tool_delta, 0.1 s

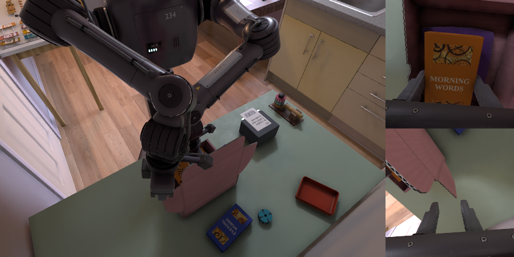R -89 529 245, -14 99 0, 4 0 -100, 36. L -26 718 420, 0 100 1, 54 1 -84, 75. Base. Camera 805, -2 77 63, 100 3 0

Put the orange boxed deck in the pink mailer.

R506508499499500499500 L499500527500500500495 B500500500
